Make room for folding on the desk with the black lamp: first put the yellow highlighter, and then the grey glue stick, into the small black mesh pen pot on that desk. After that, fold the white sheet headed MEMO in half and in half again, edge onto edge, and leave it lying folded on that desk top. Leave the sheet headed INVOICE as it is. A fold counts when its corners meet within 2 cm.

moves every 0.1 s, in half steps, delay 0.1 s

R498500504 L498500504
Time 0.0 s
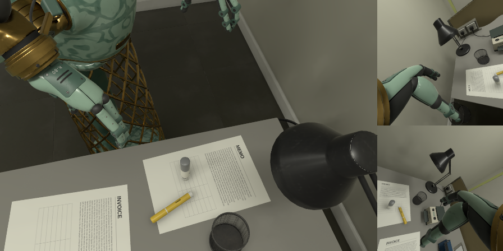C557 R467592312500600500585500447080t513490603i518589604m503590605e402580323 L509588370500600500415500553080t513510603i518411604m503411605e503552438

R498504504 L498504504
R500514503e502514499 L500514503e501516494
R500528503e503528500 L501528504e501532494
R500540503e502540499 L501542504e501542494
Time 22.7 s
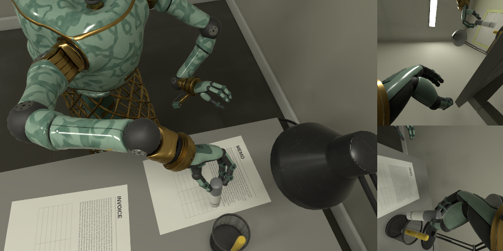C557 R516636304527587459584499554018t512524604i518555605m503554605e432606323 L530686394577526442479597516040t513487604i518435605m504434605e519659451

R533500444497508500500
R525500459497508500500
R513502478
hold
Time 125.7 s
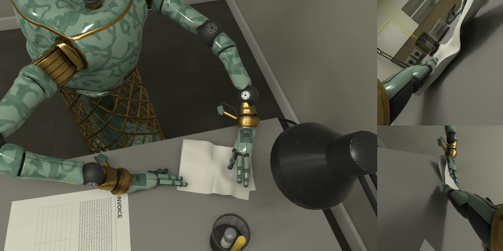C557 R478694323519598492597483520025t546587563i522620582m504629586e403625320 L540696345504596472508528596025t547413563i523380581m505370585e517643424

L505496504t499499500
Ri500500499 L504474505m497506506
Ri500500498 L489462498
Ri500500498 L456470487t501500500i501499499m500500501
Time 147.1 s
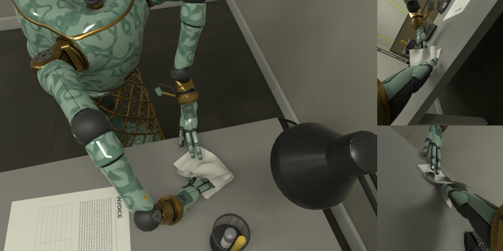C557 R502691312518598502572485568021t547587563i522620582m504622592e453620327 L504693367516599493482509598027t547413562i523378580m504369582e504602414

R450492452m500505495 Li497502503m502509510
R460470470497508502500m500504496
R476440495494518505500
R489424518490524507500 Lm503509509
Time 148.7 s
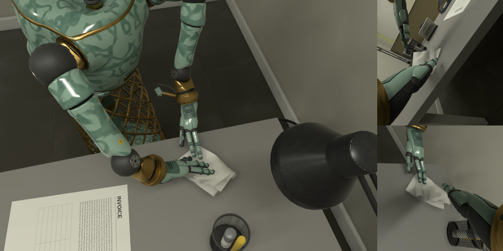C557 R495671319506599485592500540024t547587563i523621581m504627588e444589340 L504692367516598493482510598025t547413562i521380580m504370584e504602414

R502500503 Lm502513513
hold
Lm502514513
hold
hold
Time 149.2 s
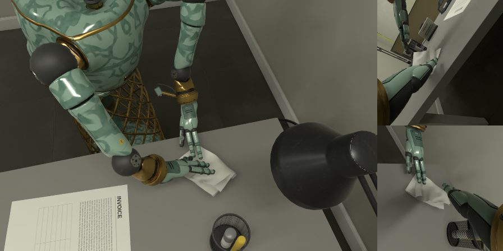C557 R495671319506599485592500540024t547587563i523621581m504627588e445589340 L504692367516598493482510598025t547413562i523379581m504370585e504602414

R500518493
R499538486 Lm502514513
R499544491
R498544504
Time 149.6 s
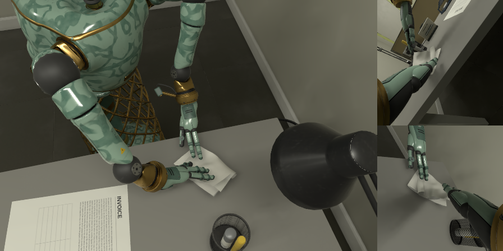C557 R495676317506599485592500540024t547587563i523621581m504627588e445592337 L504692366516598493482510598025t547413562i523379581m504371585e504602414

R498542511
R498540514 Lm501515514
R499538513
R500532510
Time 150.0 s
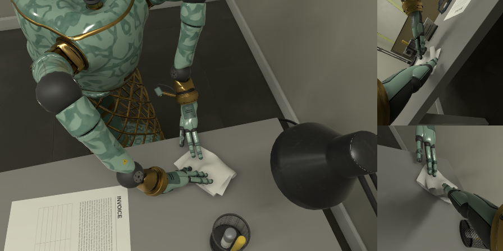C557 R495685319506599485592500540024t547587563i523621581m504627588e445598332 L504692366516598493482510598025t547413562i523379581m504371585e504602415

R500528507 L499510506
R499526506
R498518504i502499501m500502497 Le514510505
R498510504i503498503m501501498 Le529520516
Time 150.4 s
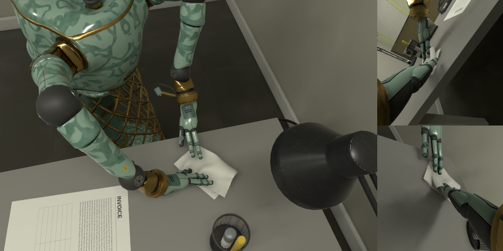C557 R495690320508599486592498539026t547587563i520623579m503629585e445602329 L504692367516598493482510598025t547413562i523379581m503371586e504602414

Ri503497504m501501498e502506499 Le535524521
Ri503496504m501501497 Le533526521
Ri504497503m502501497 Le534532522
Ri504496504m502501497 L501498504e521514519
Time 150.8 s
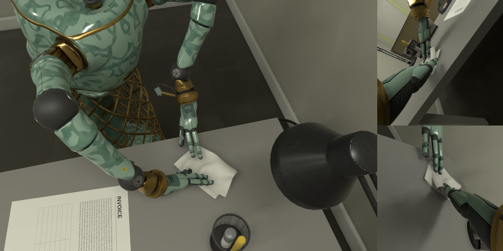C557 R495691320508599486592498539026t547587563i521622580m503630585e443604327 L504692367516598492482510598025t547413562i523379581m503371586e512607420

Rm502501497 L499480506e500484510
Rm501500497 L498464504507496502500
Ri502495505 L497456500506490501500m501508506
Ri501495505m499500497 L496458495503482500500m500498498
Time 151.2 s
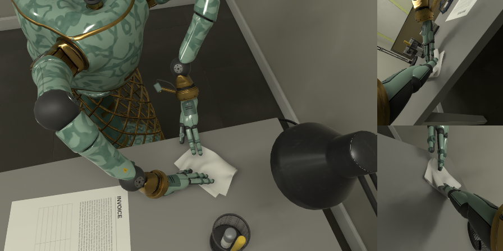C557 R496691320508599486592498540027t547587563i524622579m505631582e443604327 L504687367515599496480507598019t547413562i523379581m505384597e514606424

Ri501495506m499498501 L497468490503472500500m499490491
Ri500495506m499501500 L496478488503468500500t499500500m499489490
Rm499498504 L495482486503468500500m499492492
Ri500494507m500501501 L497484490500474500500m499495495e478496484
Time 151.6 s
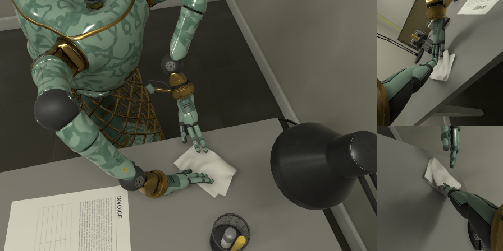C557 R495691320508599486592498540026t547587563i524622579m504631582e443603327 L503680364515599501460505592023t547413562i523379581m504375589e506598420

Rm500499503 L498488494500482500500e494504492
Rm500498503 L499494498500490500500e501506494
Ri500493507 L498498501500496500500
hold
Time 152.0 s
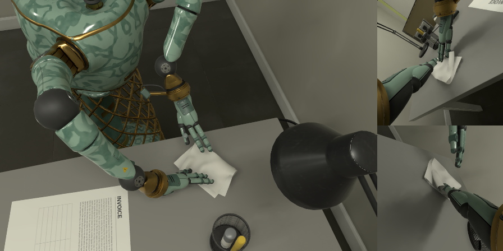C557 R495691320508599486592498540026t547587563i523621581m504630584e443603328 L503678363515599503449505586025t546413562i523379581m504371585e503597418

Ri499494506m500498503
hold
Rm500498503 L510506493
Ri500494506m500499501 L522512479
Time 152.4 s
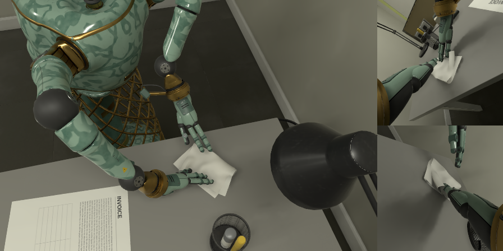C557 R495691320508599486592498540025t547587563i522620581m504630585e443603327 L503678362515599503449505586025t546413562i523379581m504371585e503597418

R498506501 L537516466
L547520456
Rm500499500 L543528461
Rm500500499 L529536476
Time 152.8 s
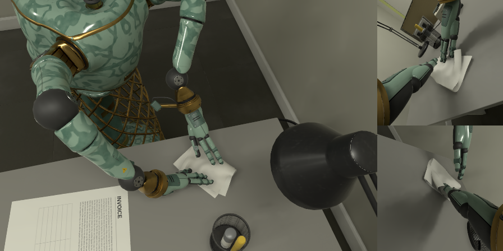C557 R495691320509599486592498540025t547587563i522620582m504629585e443603327 L511682354515599504449504586025t546413562i523379581m504371585e504602414

Rm500500499 L520540493
Rm500500499 L514538505
Ri500495505m500500498 L513528515
Rm500500498 L518514521
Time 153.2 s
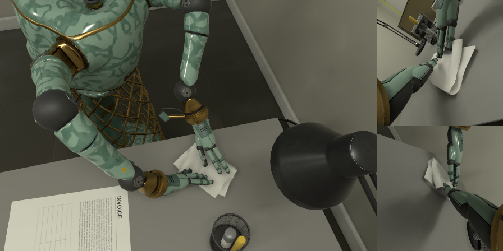C557 R495691320509599486592498540025t547587563i522620582m504629585e443604327 L515690352515599503449505586026t546413562i523379581m504370584e506610412

Ri501496505m500500497 L519512523m499502503
Rm500501496 L514516519i499501501m496503504
Rm500501496 L507516512m495505506
Rm500499499 L504512509m493505506
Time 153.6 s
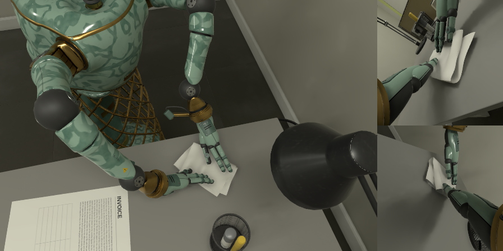C557 R495691320508599486592498540026t547587563i522622580m504630582e443604327 L518692355516599501451507587028t546413562i524378579m508367580e509611414

Ri502494507m500501500 L503494508m493507508
L502470506t501500500i498504504m492509510
Ri502494507m500501501 L484458509i499502503m493508509
Rm500498504 L455460516i500500501
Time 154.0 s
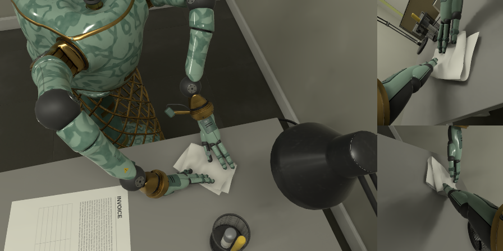C557 R496691320508599486592498540027t547587563i523622580m504632581e444603328 L518688356515599502450506586023t547413562i522381582m502373587e508609415

Rm500497504 L440478519i501499499m501500500e484478499
Ri501495505 L441500521m503496496e490498493
Ri501495505m500498502 L461522518m503496496
Ri501495504 L488538514i500501500m502497497
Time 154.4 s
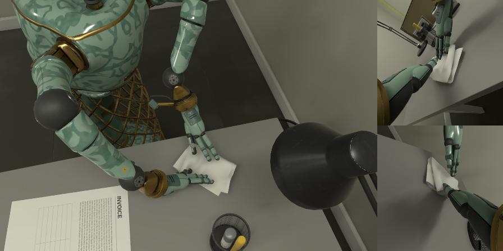C557 R495691320508599486592498540025t547587563i523621581m504630584e443603327 L507685359515599503449505586023t547413562i522381584m502373588e505603415

Ri501495504m500499502 L507536517
Ri501495504 L518520521i500497497
Ri501495504 L519516523i500497496
Ri500496503m500498502 L517520520i499500499m497503504
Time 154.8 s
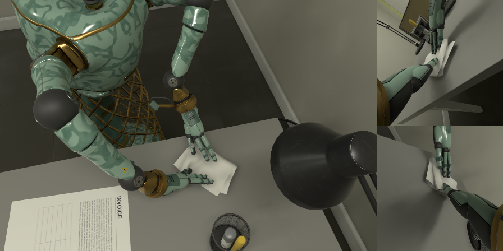C557 R495691320508599486592498540025t547587563i523620582m503630585e443603327 L508691362515599502450506587026t547413562i524381583m507368582e507607415

Ri500497502m500499501 L512518513i498499498m496505506
Ri500497501m500498501 Li497500499m495506508
Ri500498500 L505496506i496501499m495507508
Ri500500498m500498502 L504470505m495508509
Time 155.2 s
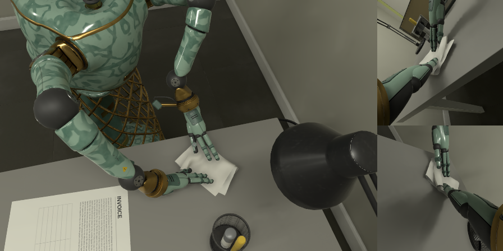C557 R495691320508599486592498540026t547587563i524621581m504630584e444604328 L509692364516599501451507587027t547413562i524378579m506368581e509609416

Ri499498500m500497504 L486456508
L456460515i500500501m499502502
Ri499499501m500495506 L440478519i501501502m502498498
Rm500495506 L441500521i501502503m502497496
